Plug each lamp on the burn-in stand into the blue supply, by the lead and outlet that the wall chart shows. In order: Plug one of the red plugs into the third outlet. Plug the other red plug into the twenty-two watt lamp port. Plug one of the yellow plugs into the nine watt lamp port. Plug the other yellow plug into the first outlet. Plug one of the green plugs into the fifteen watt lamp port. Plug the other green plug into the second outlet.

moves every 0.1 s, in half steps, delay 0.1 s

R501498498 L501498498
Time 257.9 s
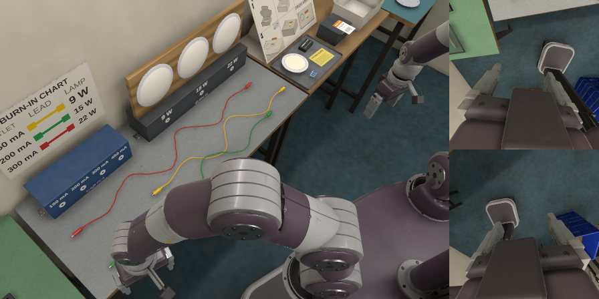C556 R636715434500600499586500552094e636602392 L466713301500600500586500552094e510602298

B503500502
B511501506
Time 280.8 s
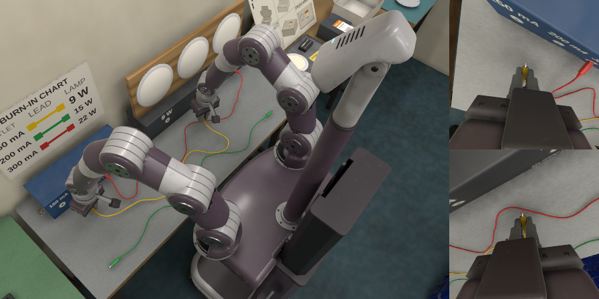C556 R491769459491599515579498561012e528654430 L406769364485599508548500588012e456657348

R400500456498476503500 L436500490499526502500
R424500481499488502500 L452500502499514502500
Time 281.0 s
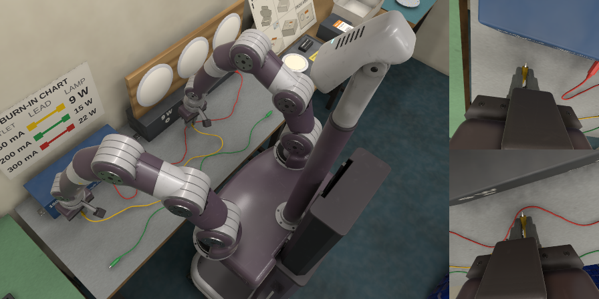C556 R479769452489599513569499572012e523656427 L398769362486598511561500579012e452660346

R450500503499494502500 L468498509
R477500508 L488498509
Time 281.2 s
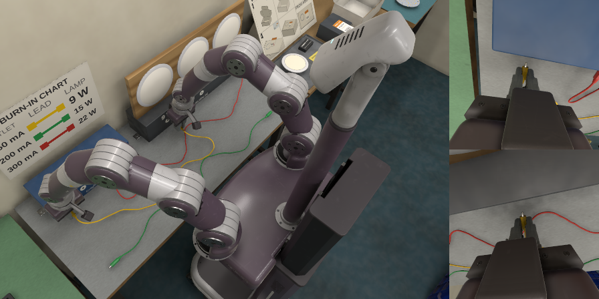C556 R471769450489599512566499576012e519659426 L392769361487599511565500576012e449663346

hold
R502498501
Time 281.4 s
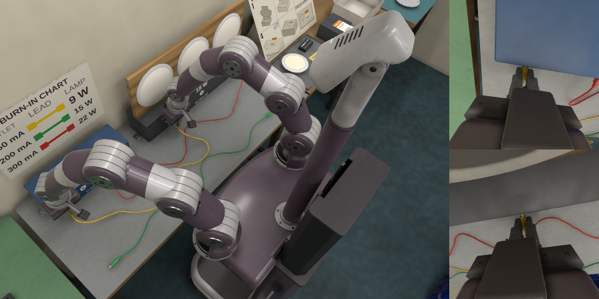C556 R468770451488599511565499576012e517660427 L391769362487599511565500576012e448664346

hold
hold
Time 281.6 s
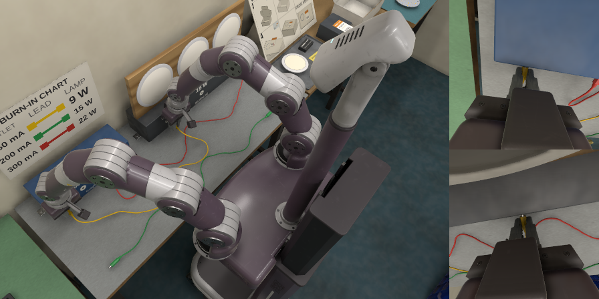C556 R468770451488599511565500576012e517660427 L391769363486598511565501576012e448664346

hold
R503498502 L503496502
hold
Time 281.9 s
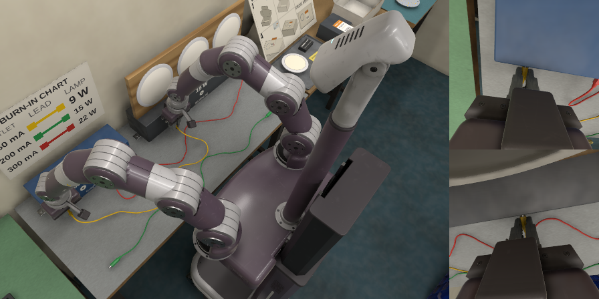C556 R467770451488599511565500576012e517660427 L390769363486598511565501576012e448664346

R504498501 L503496502
hold
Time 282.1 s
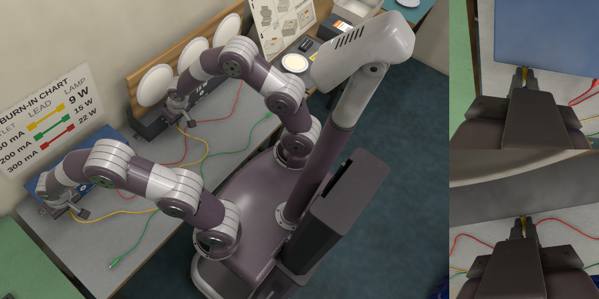C556 R468770451488599511565500576012e517660427 L391769363486598511565501576012e448664346

hold
hold
R500500503
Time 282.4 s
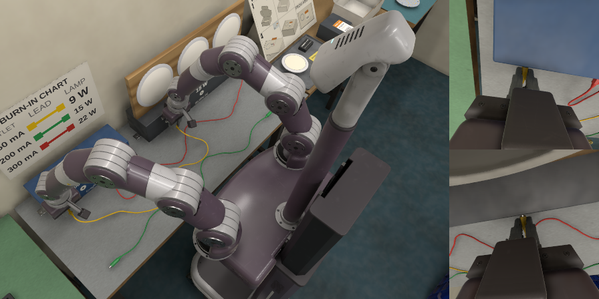C556 R468770451488599511565500576012e517660427 L391769363486598511565501576012e448664346

R499500504 L500496503
R498498506 L498496503
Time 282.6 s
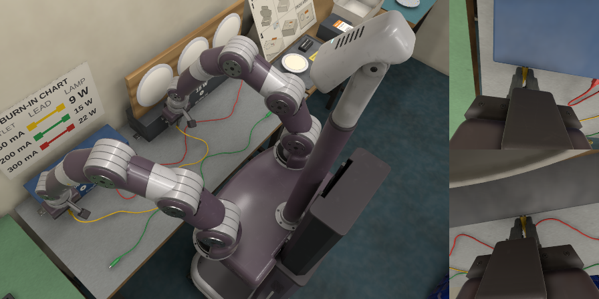C556 R468770451488599511565499576012e517660427 L391769363486598511565501576012e448664346

R495496506 L495498506
R494498508 L495498506
